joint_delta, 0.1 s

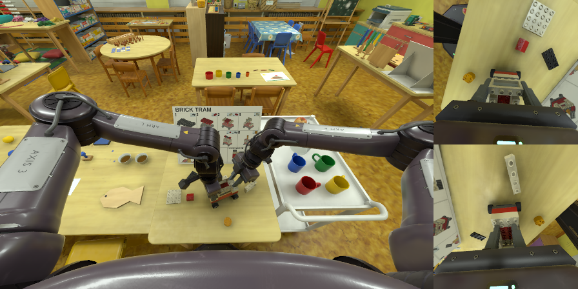R joints 87 44 -107 107 -56 11 41, 407 -77 96, -16 39 -91, -93 -37 0, 25. L joints 93 17 -109 110 -72 -4 114, 368 22 99, 0 0 -100, 93 37 0, 63. Torso joints 704. Base. Head -1 50. Camera 133 -2 671, 64 -1 -77, -1 -100 0

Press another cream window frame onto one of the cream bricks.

R500498501500500500501500 L500500500500500500500490 B500500500
